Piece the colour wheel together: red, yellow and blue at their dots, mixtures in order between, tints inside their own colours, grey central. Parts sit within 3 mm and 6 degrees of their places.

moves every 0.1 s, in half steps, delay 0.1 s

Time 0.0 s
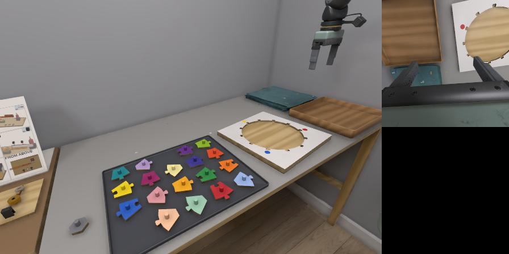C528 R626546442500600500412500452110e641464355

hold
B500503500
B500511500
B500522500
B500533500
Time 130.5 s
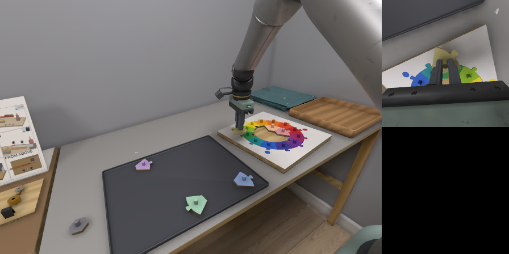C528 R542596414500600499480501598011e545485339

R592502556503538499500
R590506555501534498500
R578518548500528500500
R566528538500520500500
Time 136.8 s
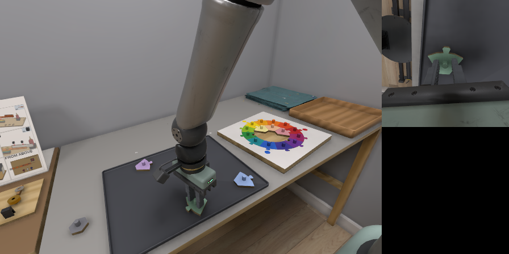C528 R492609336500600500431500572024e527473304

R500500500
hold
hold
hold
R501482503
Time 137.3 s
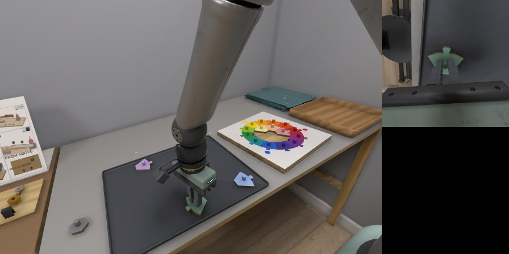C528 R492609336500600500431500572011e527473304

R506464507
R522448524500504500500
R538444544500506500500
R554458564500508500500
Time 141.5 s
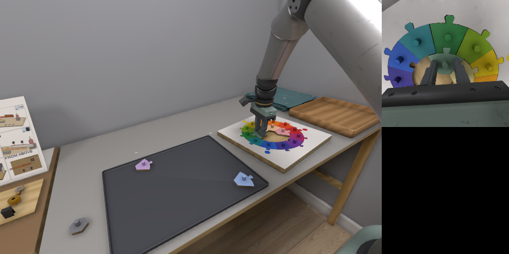C528 R564607420500600500476500597032e554492349

R490458478500488500500e505466472
R474450452500470500500e507448453
R466458432500452500500
R459476422498438499500
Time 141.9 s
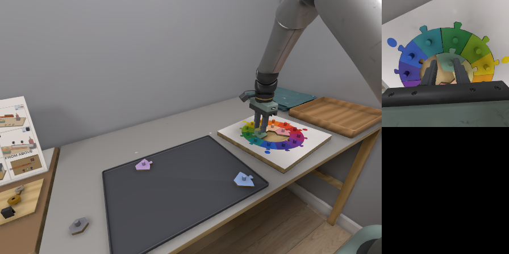C528 R561599414499600500465500594032e555485343

R460490425498430499500
R463496428500428500500
R468498432500428500500
R467500434500428500500
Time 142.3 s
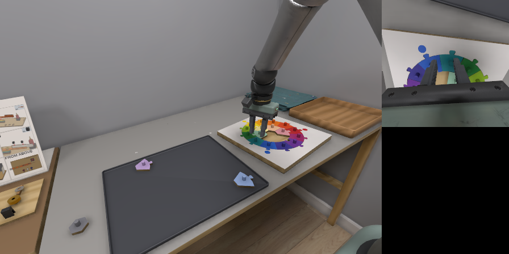C528 R552596398500600500424500565032e557475332

R466500436498430499500
R468500437498430499500
R466500436500428500500
R467500434500428500500
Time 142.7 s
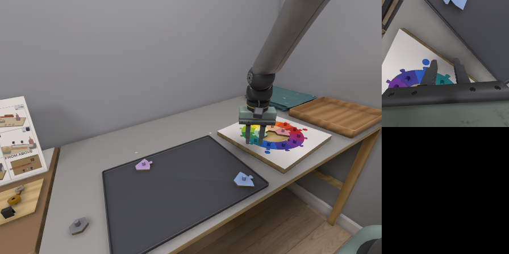C528 R545596384500600500401500515032e558470324

R464502431500430500500
R460504425498430499500
R461512423498436499500
R465524429499448502500
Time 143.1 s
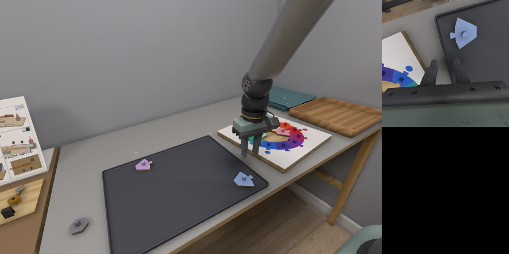C528 R537596368500600500408501461032e559466317

R472530447499464502500
R484530470500482500500
R494524489500494500500
R499512497
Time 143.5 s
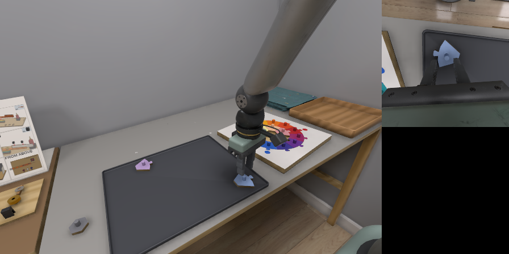C528 R531602356500600500423500437032e557466317

hold
hold
R500514500
R500526500500500500492
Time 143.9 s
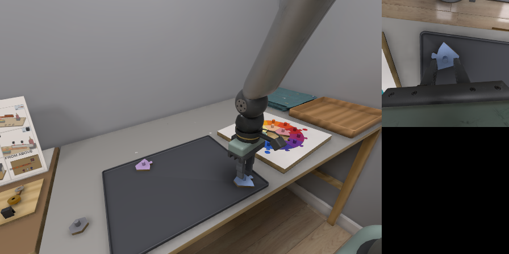C528 R531604356500600500423500436032e556467318

R500526500
R500518500
R500510500
hold
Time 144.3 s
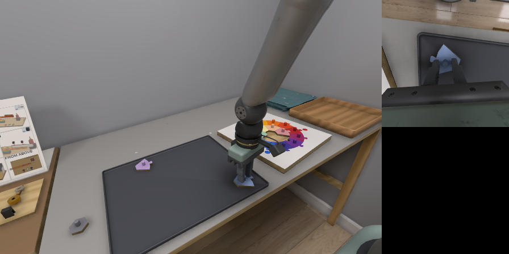C528 R531609356500600500423500436024e554469322

hold
R500500500500500500476
R500500500
hold
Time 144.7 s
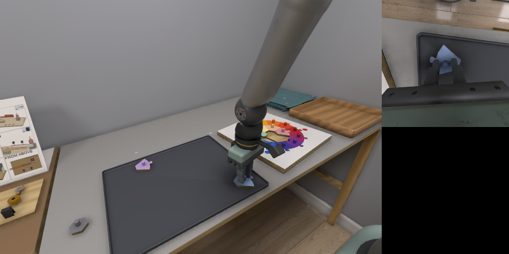C528 R531609356500600500423500436011e554470322

hold
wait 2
R501482503500502500500
R507462509500508500500
R521448528500524500500
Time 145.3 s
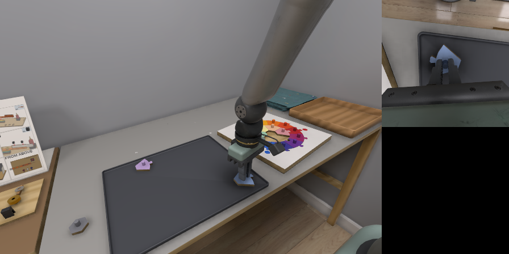C528 R531606357500600500422500437011e554469321

R535444547500544500500
R543458557498560499500
R545478558498568499500
R542494556500572500500
